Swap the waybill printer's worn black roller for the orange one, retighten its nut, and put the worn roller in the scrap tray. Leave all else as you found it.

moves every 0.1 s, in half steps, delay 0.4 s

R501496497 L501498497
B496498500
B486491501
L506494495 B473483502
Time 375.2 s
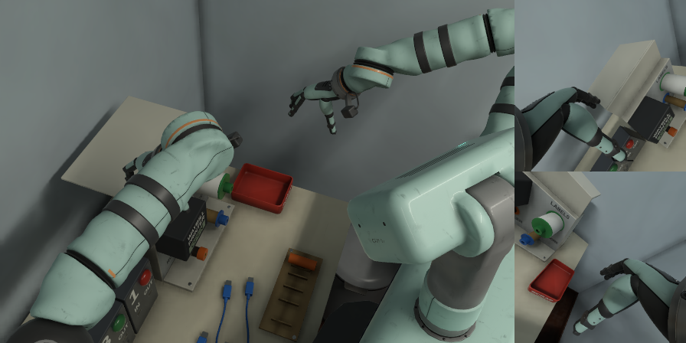C550 R535685442500600500416500555081t513490603i518589604m503590605e619608414 L467660371500600500584500445080t513510603i518411604m503411605e454625291

B462477503
R521494497 B456473504
B453472504
B455473504
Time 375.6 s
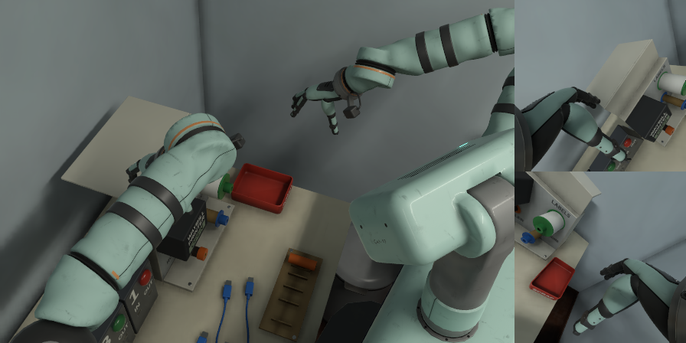C550 R539685442501600500416501555081t513490603i518589604m503590605e626607413 L471661371501600500584499445080t513510603i518411604m503411605e462625290

B462477503
B473483502
B485491501
hold
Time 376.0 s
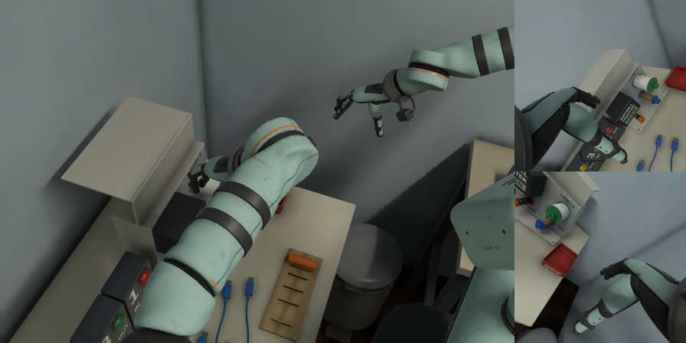C550 R565685440500600500416500554081t513490603i518589604m503590605e648608414 L498659369499600500584500446080t513510603i518411604m503411605e485625288

hold
hold
hold
hold
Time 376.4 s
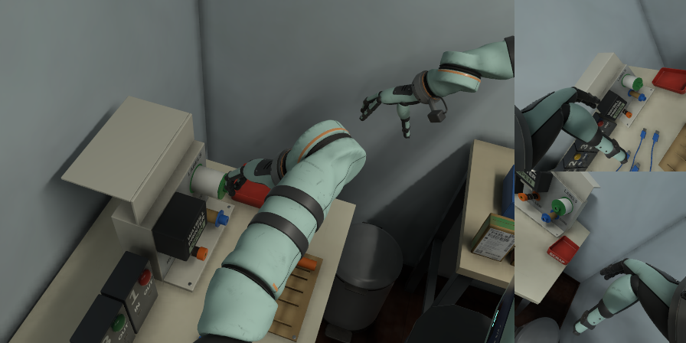C550 R573685440500600500415500553081t513490603i518589604m503590605e657608414 L506659368500600500585500447080t513510603i518411604m503411605e494626287

hold
hold
hold
hold
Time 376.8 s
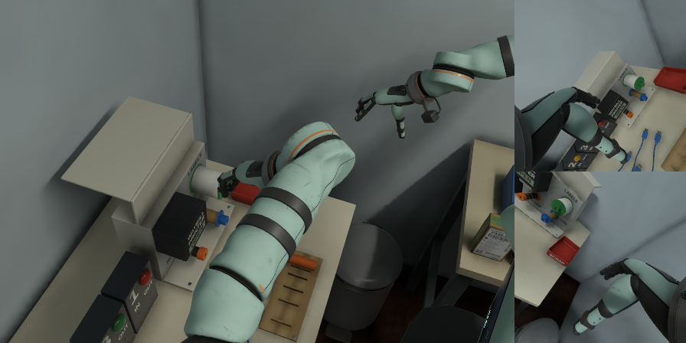C550 R572685440500600500415500553081t513490603i518589604m503590605e657608414 L505660368500600500585500447080t513510603i518411604m503411605e494625288

hold
hold
R499494492495502504500
R492492486488508508500
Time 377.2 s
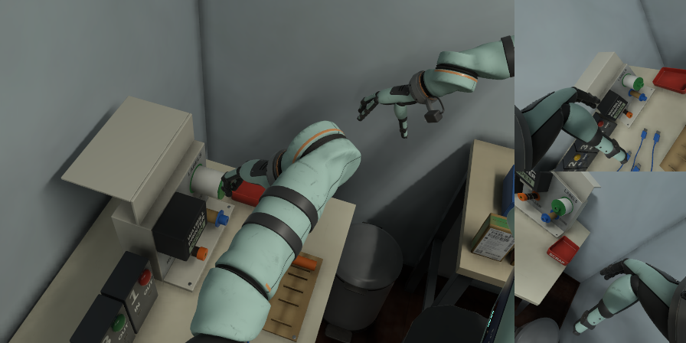C550 R572685440500600500415500553081t513490603i518589604m503590605e657608414 L505660368500600500585500447080t513510603i518411604m503411605e494625287

R484492479480512513500e501510508
R476488471471516519500e501512508
R468482464462520524500e506516513
R461474458451526528500e507520515
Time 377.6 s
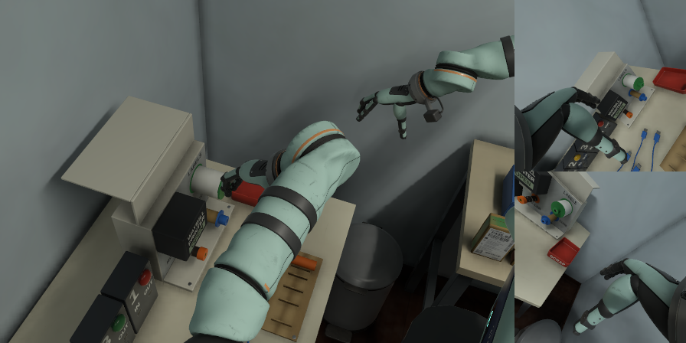C550 R571685439497600495417500556081t513490603i518589604m503590605e657609414 L505660368500600500585500447080t513510603i518411604m503411605e494625288

R458466455444530532500e507524516
R453456455435534536500e506530519
R448442458425536538500e505532522
R446432463418538537500e504536524
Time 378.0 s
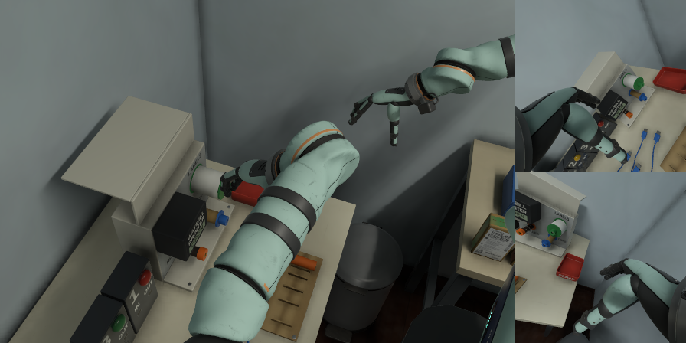C550 R563681431478592469426505568081t513490603i518589604m503590605e658611416 L505660368500600500585500447080t513510603i518411604m503411605e494625287

R447422469409540537500e503538525
R449414479400540536500e498540525
R454410490390540534500
R460412503384538530500
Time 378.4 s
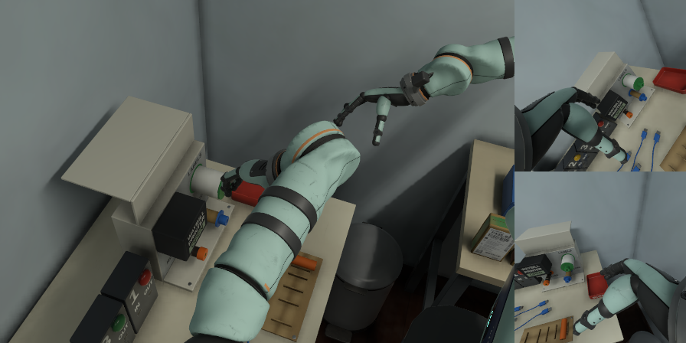C550 R551668421444554437443530577081t513490603i518589604m503590605e659617420 L505660368500600500585500447080t513510603i518411604m503411605e494625287

R465418516378536526500
R471430524374534522500
R475446527369530515500
R477462528366524510500
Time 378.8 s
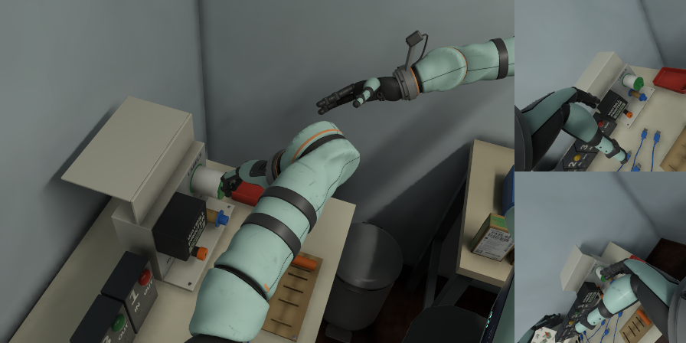C550 R539647419419483444451573548081t513490603i518589604m503590605e659626425 L505660368500600500585500447080t513510603i518411604m503411605e494625287

R477482526365520506500e470546527
R475502522368518500500e468550527
R476520520375520490500e465546525
R480538518384522482500e463540521
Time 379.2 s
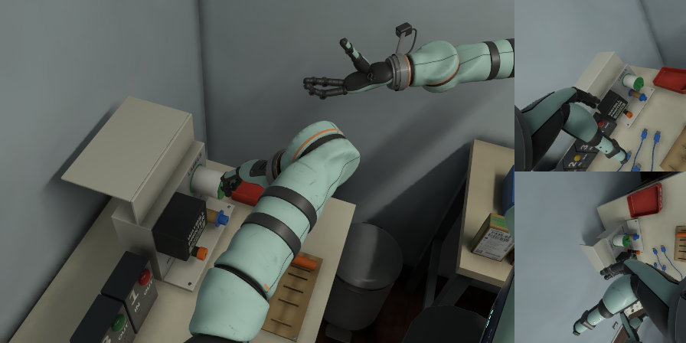C550 R533633428416446505447581476081t513490603i518589604m503590605e655634430 L505660368500600500585500447080t513510603i518411604m503411605e494625287

R485558516397524472500e459544521
R492574510410524461500e455548518
R502586499424518453500e458548514
R511586486437510447500e455550512
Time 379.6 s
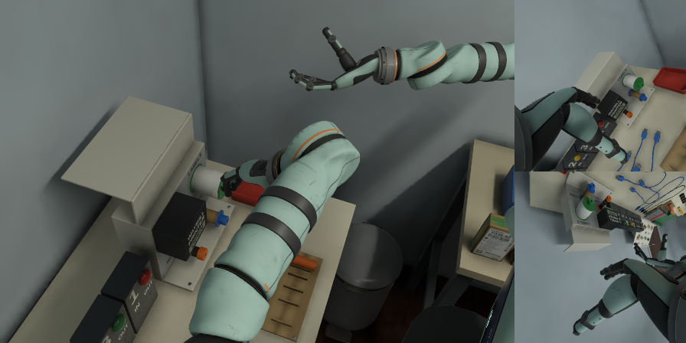C550 R527639435419485556442534426081t513490603i518589604m503590605e648644435 L505660368500600500585500447080t513510603i518411604m503411605e494625287

R522578475448502447500e458548508
R526566466455494450500e460542505
R530552460462488454500e460538503
R531540457469482459500e463536501
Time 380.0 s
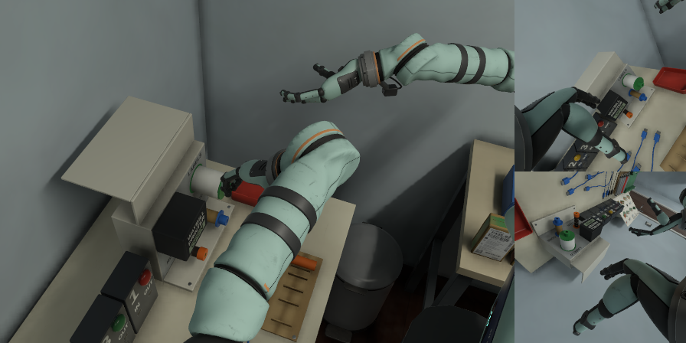C550 R527660436434548558438509422081t513490603i518589604m503590605e639654438 L505660368500600500585500447080t513510603i518411604m503411605e494625287

R530530460474480468500e469532499
R527520464480480474500e475526498
R524514470484480479500e475520498
R520506476488482483500e478518499
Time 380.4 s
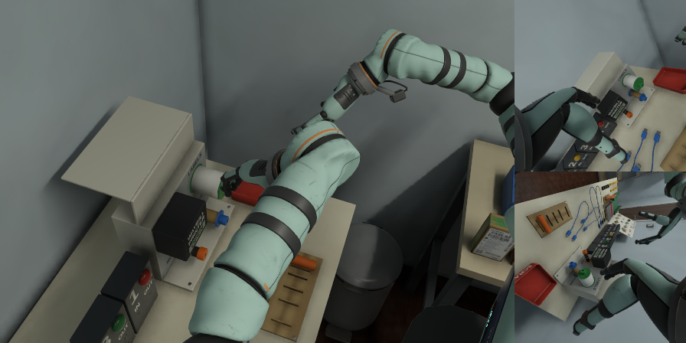C550 R534674427454582533448505415081t513490603i518589604m503590605e631663439 L505660368500600500585500447080t513510603i518411604m503411605e494625287

R516502482492486486500e482514499
R511502486494490492500e488510499
Re493504499
R503498497499500498500
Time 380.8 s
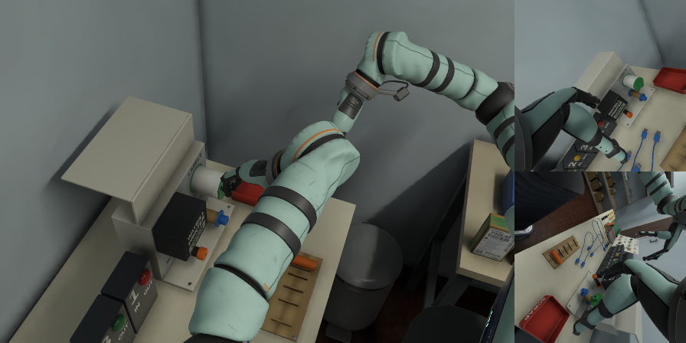C550 R540678420465592516462501408081t513490603i518589604m503590605e627668438 L505660368500600500585500447080t513510603i518411604m503411605e494625287

hold
R501496497500500500500
hold
R498498496t500504501i500497501m500496500 L501502497497504503500t500497501i500503501m500504500
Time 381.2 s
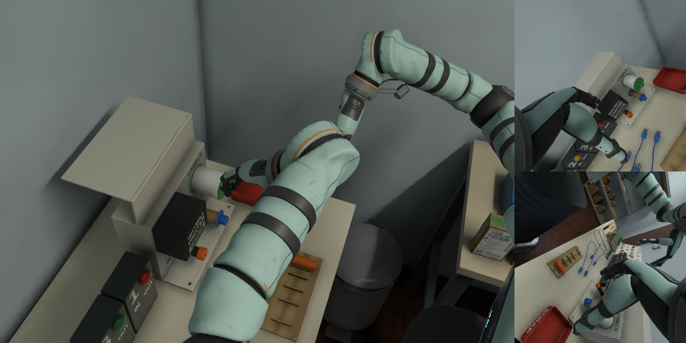C550 R542679419468594512466500406081t513490603i518589604m503590605e626669438 L505660368500600500585500447080t513510603i518411604m503411605e494625287

R494502496501500502500t500509501i500491501m500491500 L503518497493520514500t500491501i500509501m500509500
R490508493502500504500t500511501i500489501m500488500 L503532497488534523500t500488501i500511501m500512500
R486510493502500504500t500513500i500488500m500488500 L502538499484538527500t500488500i500512500m500512500
R484510494502500504500t500511500i500490500m500488500 L502540499485540529500t500489500i500510500m500512500
R481514493502500505500t500512500i500489500m500488500 L503540497485540529500t500489500i500511500m500512500
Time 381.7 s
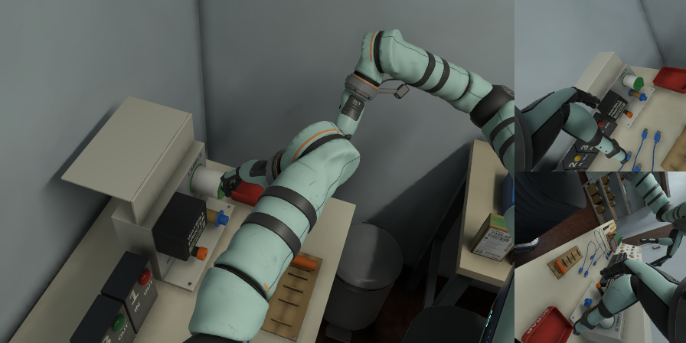C550 R541679419468594512466500406081t513491604i518588605m503588605e625669438 L505661368497600498583501444080t513509604i518412605m503412605e494627288

R481516491503500507500t500503500i500499500m500498500 L503538497485540529500t500496500i500501500m500502500
R478516490503500507500t501519498i500489499m500495499 L503540497485540529500t501481498i500511499m500505499
R476518491503500507500t500502500i500498500m500497500 L505540496484538527500t500498500i500502500m500503500
R474522490503500507500t500503500i500495500m500495500 L505540496484538527500t500496500i500505500m500505500
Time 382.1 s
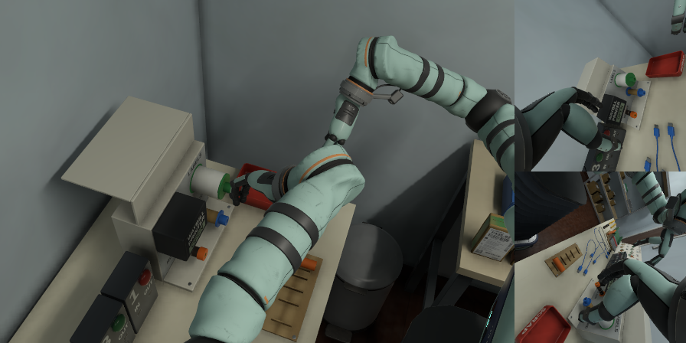C550 R538682418465593512466500406055t513506605i518573606m503573605e623673437 L505670368475596490561508421055t513495605i518427606m503427605e492635289

R471522489503500507500t500503500i500496500m500498500 L502542495485540529500t500497500i500504500m500502500
R469524490504500509500t502523494i500484497m500493499 L502542495485540529500t502476494i500516497m500507499
R469524490504500509500t500499500i500499500m500499500 L502540495484540527500t500501500i500501500m500501500
R471524489504500509500m500499500 L502542495484540527500m500501500
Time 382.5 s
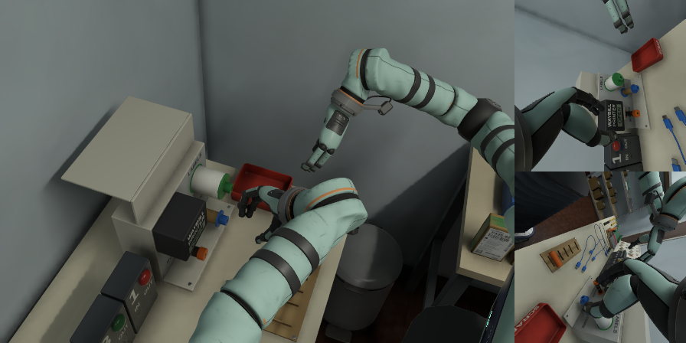C550 R532687417460591514466500406037t513517604i518565605m504567605e620678436 L505679368451587489533507406037t513484604i518435605m504433605e490644289

R474522490504500509500 L501542493485540529500
R474518490503500507500 L499540494483540530500
R476518491502500505500 L500542496482540528500
R479516492502500505500e483526481 L498542496482538528500
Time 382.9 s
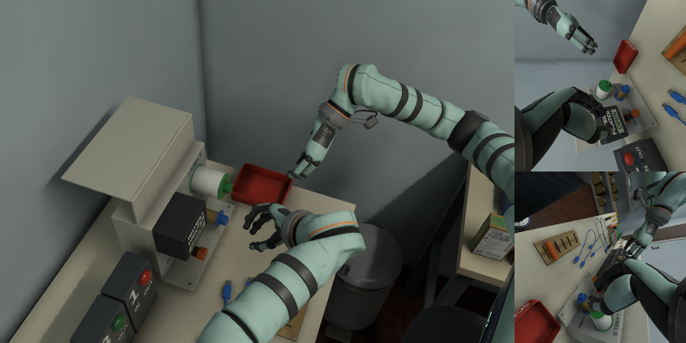C550 R525693415454587516466500406023t514525603i518558605m504563605e615685433 L504688368432573498501498400022t514475603i518442605m504437605e489652287

R481514493502500505500 L495542498478534530500
R486512493502500505500 L494540501475532531500
R489510494502500505500 L493542503473530532500
R489508494 L488540508470528531500
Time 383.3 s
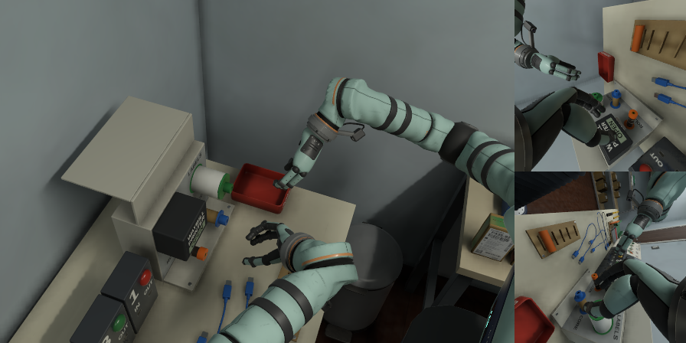C550 R519698413450585518466500406037t513515604i518563605m504564605e612690429 L504698368418557512473481406036t513485604i518436605m504436605e488656283

R489506496502500504500 L487540510468524532500
L483540512467518534500
L482536515467516534500
L482536515465514533500
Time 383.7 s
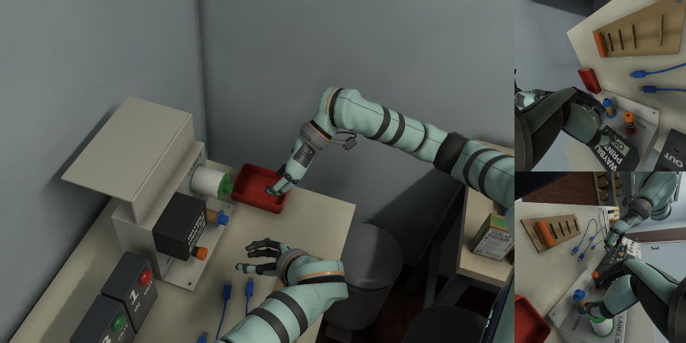C550 R515701412447582519467500406037t513515604i518564605m504564605e610693427 L501707369411539523459455421036t513485604i518436605m504436605e489656286

L481536515465510533500
L479536516465510535500
L479534516465510535500
L481530515468508532500
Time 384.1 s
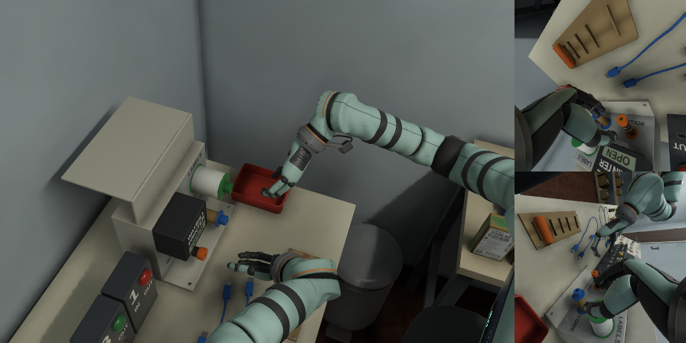C550 R514702412446582519467500406037t513515604i518564605m504564605e610694426 L497716373407522528465426442036t513485604i518436605m504436605e493656296

L485524511475508527500
L494512505487504515500e517504523
Le507498510
hold
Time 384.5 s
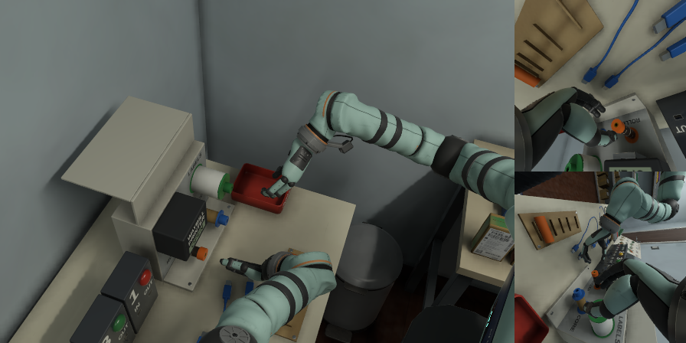C550 R514702412446582519467500406037t513515604i518564605m504564605e610694426 L492724377405505532484407468036t513485604i518436605m504436605e499660307

L502496495499500498500
hold
hold
hold
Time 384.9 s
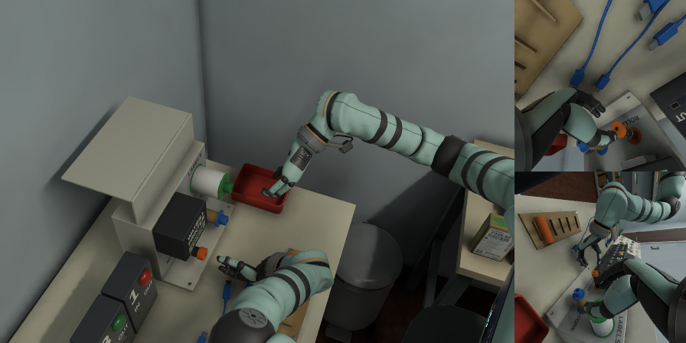C550 R514702412446582519467500406037t513515604i518564605m504564605e610694426 L490727379406499534492403477036t513485604i518436605m504436605e502660310

hold
R502494495
L502496495
hold
hold
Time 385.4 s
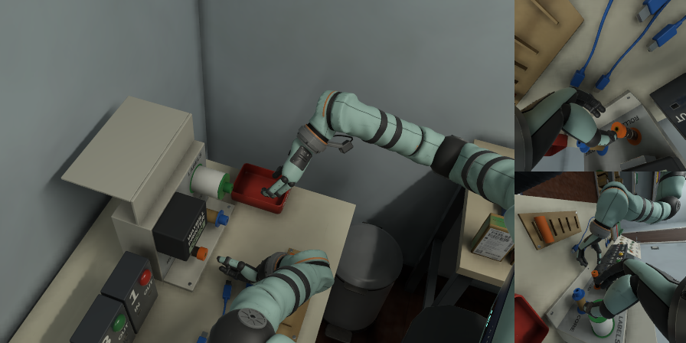C550 R514702412446582519467500406037t513515604i518564605m504564605e610694426 L490727378406500534492403477036t513485604i518436605m504436605e501660310

L499496498
Re503484512
R500496496e514458527
Re517442534
Re517436532
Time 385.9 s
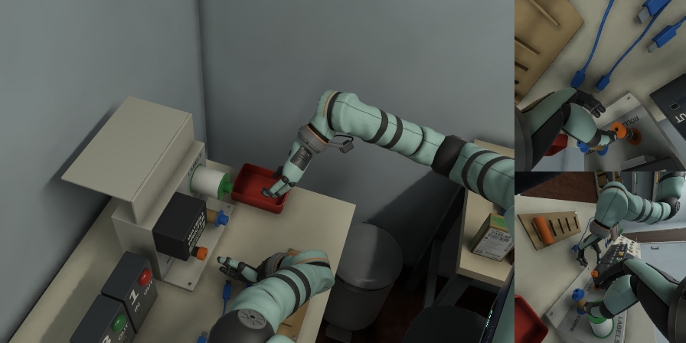C550 R514702412446582519467500406037t513515604i518564605m504564605e610694427 L490727378406500534492403477036t513485604i518436605m504436605e501660310

Re512436527
R502496499e507452516
Re501482506
hold
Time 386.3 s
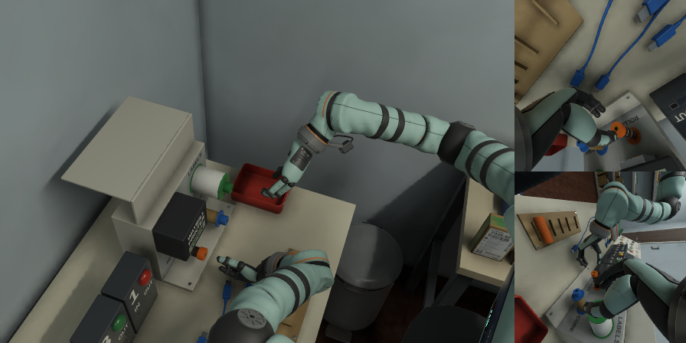C550 R514702412446582520466500406037t513515604i518564605m504564605e613682433 L490727378406500534492403477036t513485604i518436605m504436605e501660310

hold
hold
L490496502485500507500
L479494507469500514500
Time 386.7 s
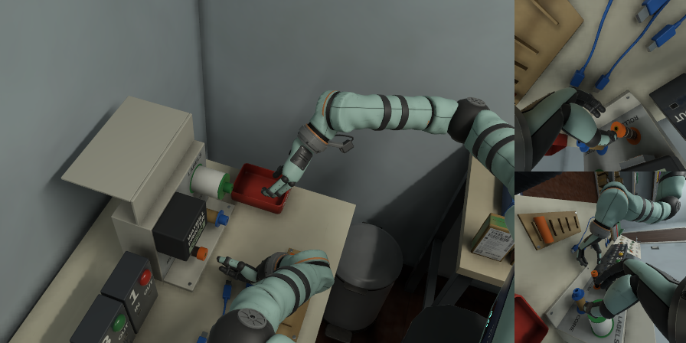C550 R514702412446582519466500406037t513515604i518564605m504564605e615676436 L490727378406500534492403477036t513485604i518436605m504436605e501660310

L474494511463500515500
L474494511463500515500
L474494510466500513500
L474494510472500510500
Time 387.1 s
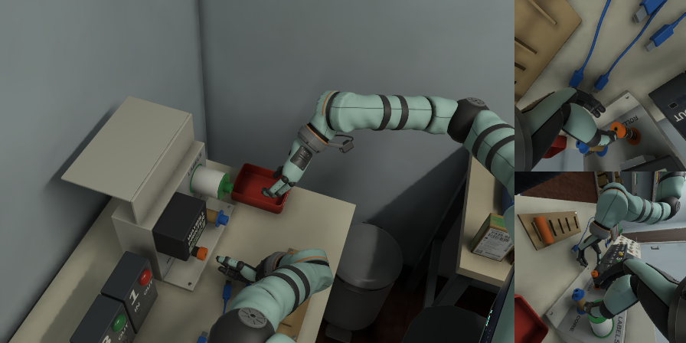C550 R514702412446582519467500406037t513515604i518564605m504564605e615676436 L489727379406500534495401485036t513485604i518436605m504436605e503659312

L479496507477500508500
L486496504485500507500
L494496501493500503500
hold
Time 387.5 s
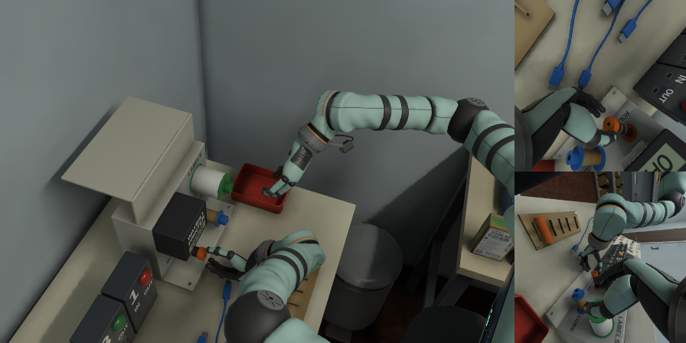C550 R514702412446582519467500406037t513515604i518564605m504564605e615676436 L482726382406500534505401513036t513485604i518436605m504436605e508660318

hold
L502498495t500497500i500503500m500502500
L502498495503498501500t500491500i500509500m500508500
Lt500493500i500507500m500506501
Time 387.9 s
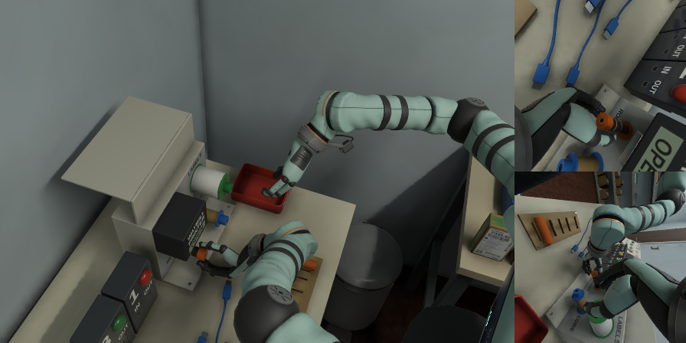C550 R514702412446582519467500406037t513515604i518564605m504564605e615676436 L480726383406500534508403523036t513485604i518436605m504436605e510661319

L501498497500500500500t501485497i500509498m500504499
Lt500501500i500503500m500501500
Li500501500m500505500
Li500499500m500504500
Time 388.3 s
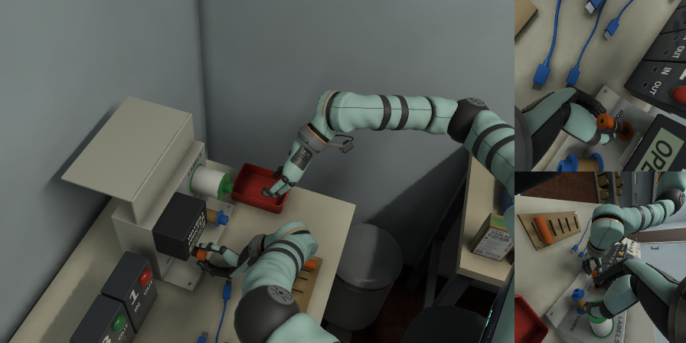C550 R514702412446582519467500406037t513515604i518564605m504564605e615676436 L480726383406499533509403522025t513480605i518443606m504442605e510661319

L501496497m500505500
Lt501482495i499512496m500504498
Lt503469488i499521492m500508496
Lt502474490i499518494m500507496
L503496497505500498500t503470488i499520493m501509496
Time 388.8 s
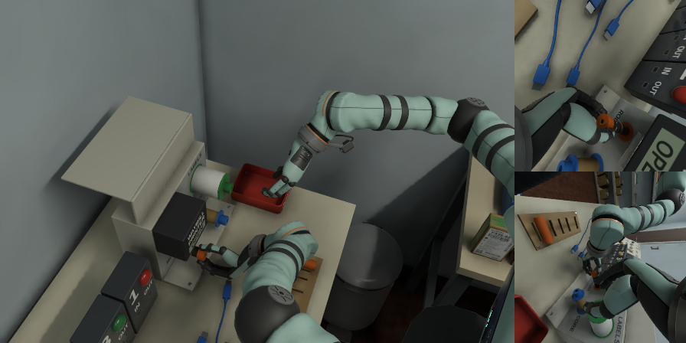C550 R514702412446582519467500406037t513515604i518564605m504564605e615676436 L480726383406500534509403522024t513481605i518444605m504445605e510661319

L503498497535500486500t504466484i499523490m501511495
L501498497566500477500t505465483i499524489m501512495
L501498497579502471500t508462480i499525488m500513494
L503498501581502470500t512461479i500526487m500514494
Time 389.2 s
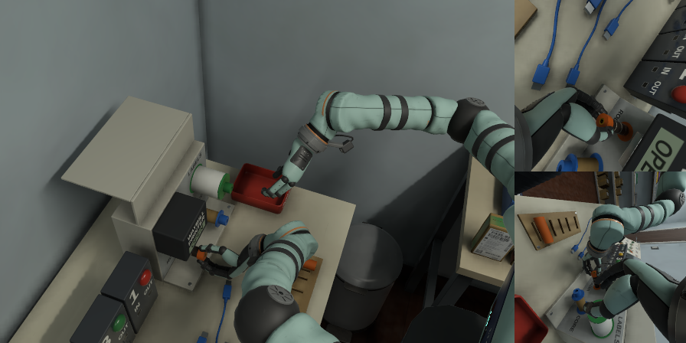C550 R514702412446582519467500406037t513515604i518564605m504564605e615676436 L480726383406500533508403521018t512477604i518446605m503446605e509661319

L503496501581502470500m500515493e462528436
L504496498581502470500t517465483i498522490m500513495
L504496500581502470500t518469486i497518492m500512495
L504494500578502474500t519473489i497515494m500512496
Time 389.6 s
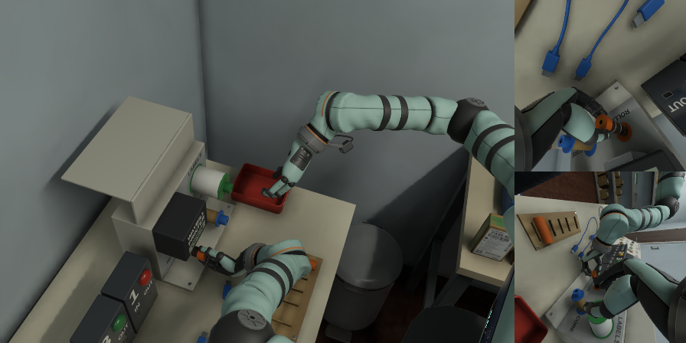C550 R514702412446582519467500406037t513515604i518564605m504564605e615676436 L479726383406499533489407466017t503476603i519448605m504445605e499662306

L504494498548502485500t518475490i497513494m501510496
Lt513478492i494513494m501507497
L501498497503500501500t508481493i495514494m501505497
Lt505480493i497516494
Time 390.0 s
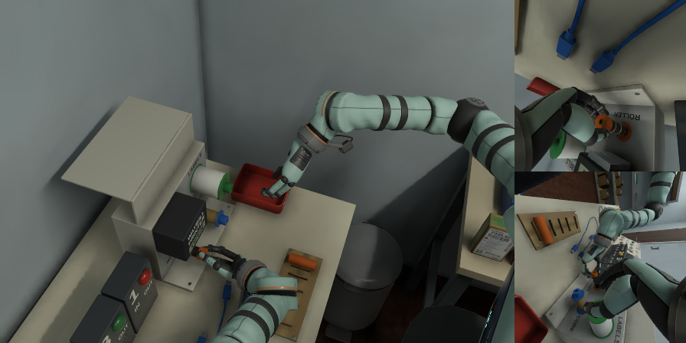C550 R514702412446582519467500406037t513515604i518564605m504564605e615676436 L480726383406500533472447420016t508476603i523449605m503445605e494674291

Lt502483494i498514495m501504498
Lt500494499i501505499m500501500
Lt499501500i501500500m500499500
Lt499501500i501499500m500498500
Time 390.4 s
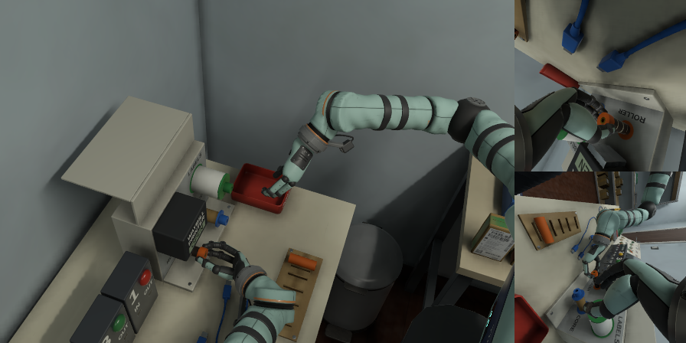C550 R514702412446582519467500406037t513515604i518564605m504564605e615676436 L480726383406500534470454416018t518476604i518445605m503447604e495676290

Lt500502500i500498500m500498500
Lt500502500i500498500m500498500
Lt499506500i500495500m500495500
Lt498505500m501494500
Lt497503500i499497500
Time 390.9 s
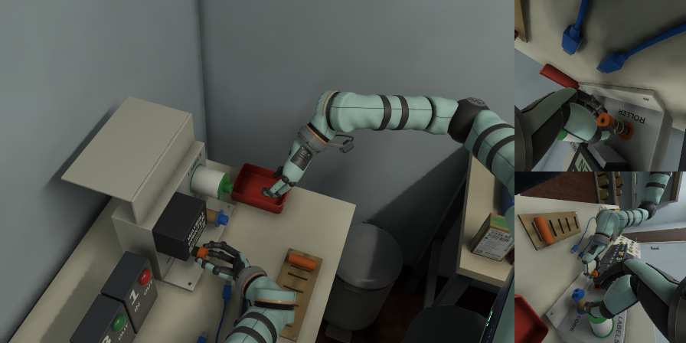C550 R514702412446582519467500406037t513515604i518564605m504564605e615676436 L480726383406499534470454417022t517479604i519443605m503444605e495676290

Lm501498500
L502494499498500501500t498500500e500490509
L505482506485500507500
L508474518472500510500
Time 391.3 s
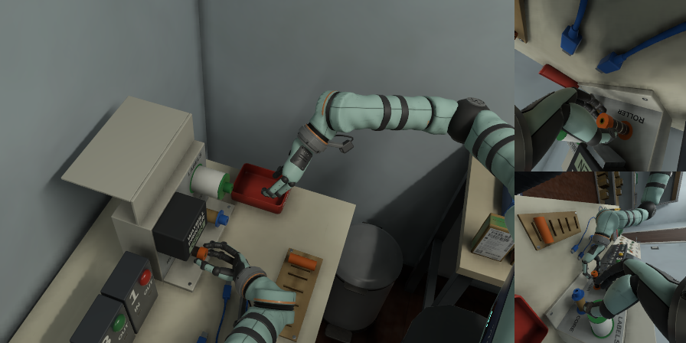C550 R514702412446582519467500406037t513515604i518564605m504564605e615676436 L480726383406499534471453417032t515483604i519438605m503438605e495676290

L512488527466500513500
L512512523466500513500
L497540484474500510500
L480552445483498506500e492512482
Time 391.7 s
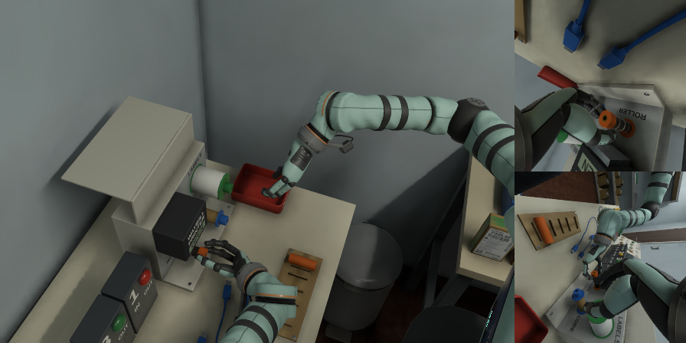C550 R514702412446582519467500406037t513515604i518564605m504564605e615676436 L481724385406499534473443422033t513484604i518438605m504438605e495671294

L477520434t506496501e479492463
L481472449497500499500t507491501
L501438502t502497500
L522436549t500499500
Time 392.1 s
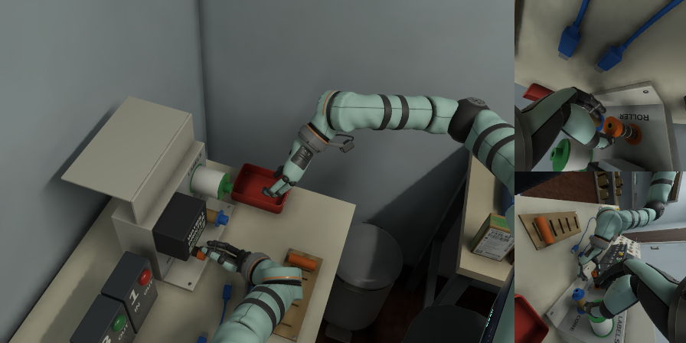C550 R515702412446582519467500406037t513515604i518564605m504564605e615676436 L480731383406499534478426436040t507491604i518438605m504438605e496671298

L527468565
L521518546i498508499m499507499
L500556491m500502501
L480560445i499501500m500500501e491532469
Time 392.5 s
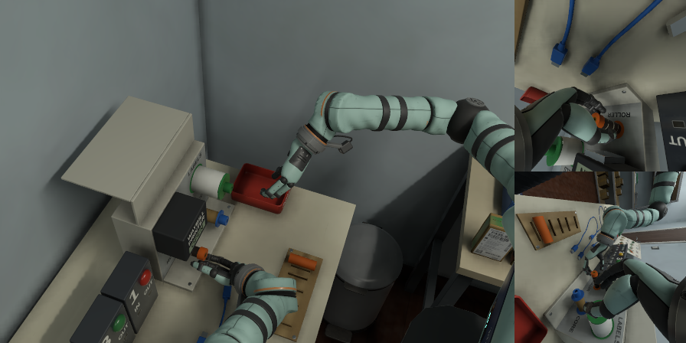C550 R514702412446582519467500406037t513515604i518564605m504564605e615676436 L480723382406500534477425438038t513483605i520431606m504433606e494664297

L476522432e476500456
L481474449t509491500e473474460
L501440502t503497500e490462498
L522436549t501499500e512468536
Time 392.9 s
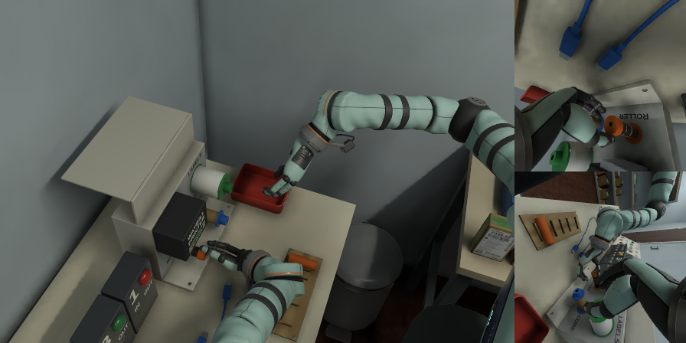C550 R515702412446582519467500406037t513515604i518564605m504564605e615676436 L480730383406499534478425437039t505490604i518439605m504439606e497670299

L528470562m499507498e525496550
L522518543m499507498e530526541
L500558491m499502500e513544505
L480560445502500499500t499500500m499500500e490536467
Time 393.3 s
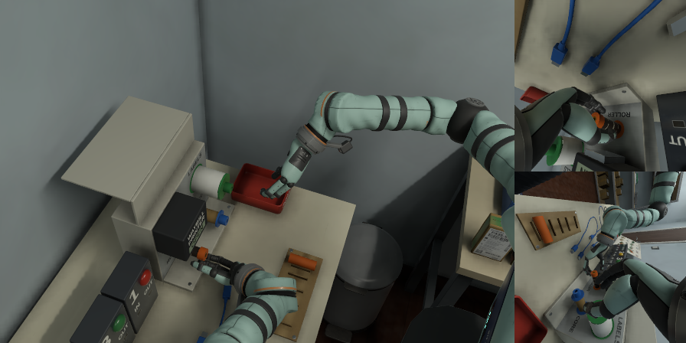C550 R514702412446582519467500406037t513515604i518564605m504564605e615676436 L480723382406500534477425438038t513483605i519431606m504433607e494664297

L476522432e474506452
L482474451t508492500e473476460
L502440504t502497500e490460498
L521436547t501499500e512468536
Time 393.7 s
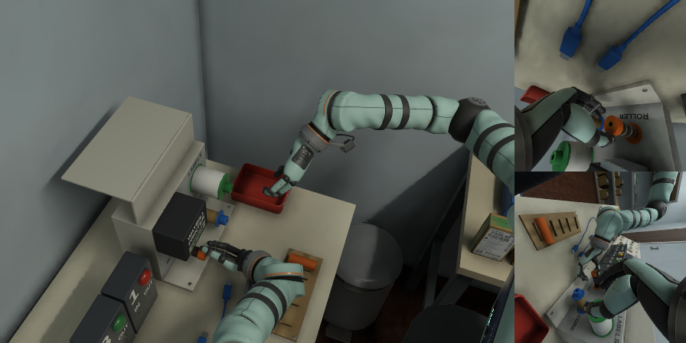C550 R515702412446582519467500406037t513515604i518564605m504564605e615676436 L480730383406499534478426437039t507490605i517438606m503439605e496670299

L526468563m499507499e527496549
L520518544m500506499e530526541
L502558490m500502500e511542504
L482562445e490538467
